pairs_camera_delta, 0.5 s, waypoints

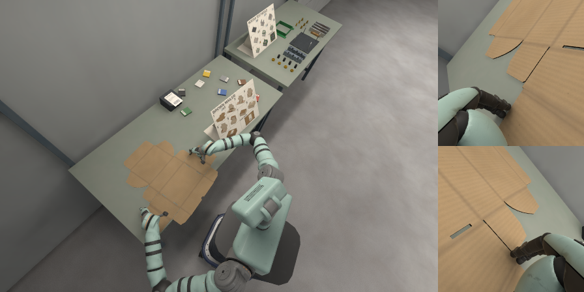R -147 71 1376, -3 52 85, -86 -45 25, 81, tips 13 -10 103, 18 87 105, 3 88 106. L -387 391 1169, -4 55 84, 73 59 -35, 81, tips 13 10 103, 18 -90 104, 4 -88 105. Base. Camera 2045, 11 -48 -87

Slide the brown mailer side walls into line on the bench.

R: position x=+37 y=+60 z=-25 rotation rx=-0.8 ry=-0.1 rz=-2.4 thumb thumb_x=+0 thumb_y=+0 thumb_z=+0 index index_x=+0 index_y=+2 index_z=-1 middle middle_x=+1 middle_y=-3 middle_z=+1 | L: position x=+5 y=+49 z=-22 rotation rx=-0.9 ry=+2.6 rz=+2.9 thumb thumb_x=+0 thumb_y=+0 thumb_z=+0 index index_x=+0 index_y=+1 index_z=+0 middle middle_x=-1 middle_y=+5 middle_z=+1
